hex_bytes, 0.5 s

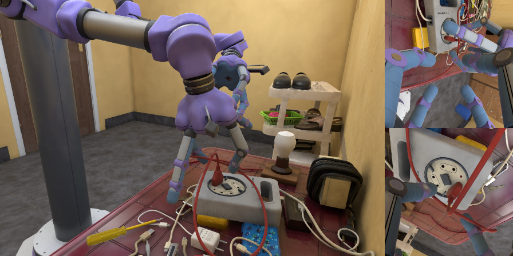R 61 235 503, 25 95 17, -73 7 68, 63, tips 0 -39 179, 146 0 158, 0 43 178, -146 0 157. L 91 137 669, -18 65 -74, 55 -55 -63, 65, tips 0 42 179, 43 0 179, 0 -42 179, -43 0 178. Camera 893, 0 29 96, 100 -1 0

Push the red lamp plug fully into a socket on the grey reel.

8DF7472E59EB7C28D3E738009207807A38008497FA67075785A800851800800800800800800AAC800800800800800800800800800800800800
